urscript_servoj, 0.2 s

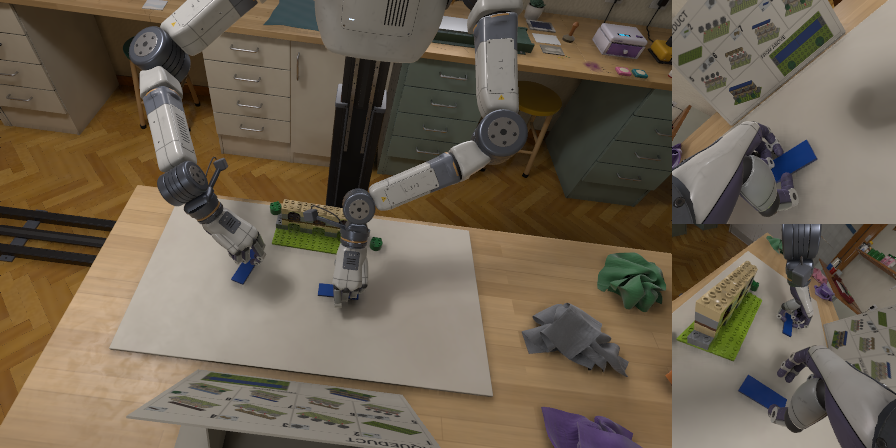R joints 40 48 -59 80 93 -54 -62, 527 -236 72, -1 0 -100, 27 96 0, 41, tips 15 19 124, 24 75 126, 6 75 125, -9 40 66, -21 39 59. L joints 55 12 -99 73 19 -60 90, 564 -6 10, 0 0 -100, -100 -1 0, 15, tips 17 -26 106, 18 -68 107, 6 -43 68, -9 -40 61, -21 -40 55. Torso joints 856. Base. Camera 1040 -44 851, -63 1 -78, -9 99 9
servoj([0.6936, 0.8314, -1.0348, 1.3945, 1.6295, -0.9371, -1.0799]) # right
rq_move(146) # right
set_thumb([0.015, 0.019, 0.124]) # right
set_index([0.024, 0.075, 0.126]) # right
set_middle([0.006, 0.075, 0.125]) # right
set_ring([-0.009, 0.040, 0.066]) # right
set_little([-0.021, 0.039, 0.059]) # right
servoj([0.9651, 0.2048, -1.7290, 1.2707, 0.3299, -1.0475, 1.5748]) # left
rq_move(215) # left
set_thumb([0.017, -0.026, 0.106]) # left
set_index([0.018, -0.068, 0.107]) # left
set_middle([0.006, -0.043, 0.068]) # left
set_ring([-0.009, -0.040, 0.061]) # left
set_little([-0.021, -0.040, 0.055]) # left
set_torso([0.856])
set_base([0.000, 0.000, 0.0000])

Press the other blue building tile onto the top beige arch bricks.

rq_move(145) # right
servoj([0.9783, 0.2171, -1.7199, 1.3054, 0.3406, -1.0719, 1.5668]) # left
rq_move(254) # left
set_thumb([0.017, -0.029, 0.105]) # left
set_index([0.018, -0.064, 0.106]) # left
set_middle([0.006, -0.043, 0.065]) # left
set_ring([-0.009, -0.040, 0.059]) # left
set_little([-0.021, -0.039, 0.054]) # left
set_base([0.000, 0.000, 0.0002])
